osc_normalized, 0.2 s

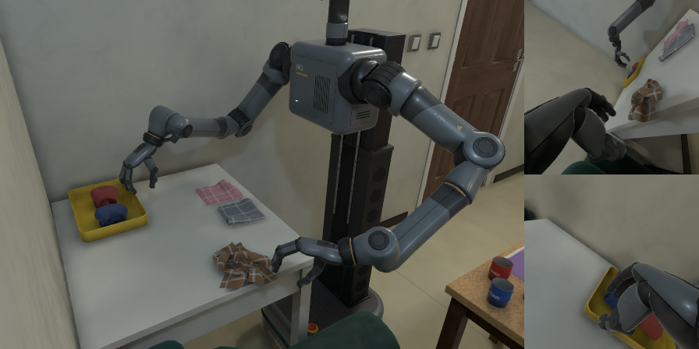R 653 -150 907, 0 10 -99, 100 5 1, 42, tips 17 18 123, 26 76 125, 6 76 125, -15 76 121. L 446 362 860, 54 -23 -81, -47 71 -52, 52, tips 17 -12 124, 27 -81 125, 6 -81 125, -16 -81 121. Base. Camera 861 925 1477, -46 -76 -46, -86 51 0

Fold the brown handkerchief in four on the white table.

[0.000, 0.000, 0.000, 0.000, 0.000, 0.000, 0.13, 0.000, 0.000, 0.000, 0.000, 0.000, 0.000, 0.000, 0.000, 0.000, 0.000, 0.000, 0.000, -0.027, 0.009, -0.068, -0.075, -0.129, -0.131, -0.08, 0.000, 0.000, 0.000, 0.000, 0.000, 0.000, 0.000, 0.000, 0.000, 0.000, 0.000, 0.000, 0.000, 0.000, 0.000]
